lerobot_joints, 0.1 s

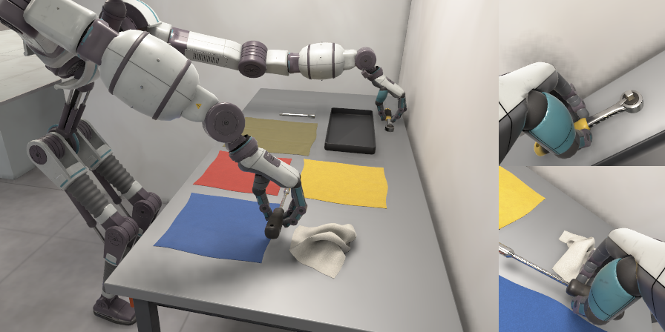R joints -19 128 18 93 96 -21 31, 810 -482 924, 0 1 -100, 100 5 0, 20, tips 22 40 152, 29 79 154, 6 82 155. L joints 101 21 -34 30 40 -59 -1, 1074 400 886, 0 -1 -100, -100 -5 0, 17, tips 22 -41 152, 30 -78 154, 6 -80 154. Torso joints 406. Base. Camera 966 -1256 1435, -25 86 -44, 96 28 0
{"right_j1.pos": -18.8, "right_j2.pos": 127.8, "right_j3.pos": 18.3, "right_j4.pos": 92.5, "right_j5.pos": 95.8, "right_j6.pos": -20.8, "right_j7.pos": 31.5, "right_grip.pos": 17, "right_thumb_x.pos": 21.7, "right_thumb_y.pos": 39.8, "right_thumb_z.pos": 152.0, "right_index_x.pos": 28.8, "right_index_y.pos": 79.1, "right_index_z.pos": 154.1, "right_middle_x.pos": 5.6, "right_middle_y.pos": 82.0, "right_middle_z.pos": 154.7, "left_j1.pos": 101.0, "left_j2.pos": 21.5, "left_j3.pos": -33.7, "left_j4.pos": 30.0, "left_j5.pos": 39.6, "left_j6.pos": -58.9, "left_j7.pos": -0.7, "left_grip.pos": 14, "left_thumb_x.pos": 21.9, "left_thumb_y.pos": -41.5, "left_thumb_z.pos": 151.7, "left_index_x.pos": 30.0, "left_index_y.pos": -78.3, "left_index_z.pos": 153.9, "left_middle_x.pos": 6.0, "left_middle_y.pos": -79.6, "left_middle_z.pos": 153.6, "t1.pos": 406.1, "forward.pos": 0.0, "left.pos": 0.0, "turn_left.pos": 0.0}

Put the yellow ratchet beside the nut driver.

{"right_j1.pos": -18.8, "right_j2.pos": 127.8, "right_j3.pos": 18.3, "right_j4.pos": 92.6, "right_j5.pos": 95.9, "right_j6.pos": -20.8, "right_j7.pos": 31.5, "right_grip.pos": 5, "right_thumb_x.pos": 24.7, "right_thumb_y.pos": 70.6, "right_thumb_z.pos": 140.0, "right_index_x.pos": 29.1, "right_index_y.pos": 58.5, "right_index_z.pos": 146.7, "right_middle_x.pos": 6.2, "right_middle_y.pos": 69.2, "right_middle_z.pos": 150.1, "left_j1.pos": 100.8, "left_j2.pos": 22.0, "left_j3.pos": -33.6, "left_j4.pos": 31.6, "left_j5.pos": 39.5, "left_j6.pos": -60.1, "left_j7.pos": -0.1, "left_grip.pos": 2, "left_thumb_x.pos": 23.6, "left_thumb_y.pos": -58.8, "left_thumb_z.pos": 146.4, "left_index_x.pos": 29.5, "left_index_y.pos": -65.1, "left_index_z.pos": 149.6, "left_middle_x.pos": 5.7, "left_middle_y.pos": -74.6, "left_middle_z.pos": 151.7, "t1.pos": 406.2, "forward.pos": 0.0, "left.pos": 0.0, "turn_left.pos": 0.0}
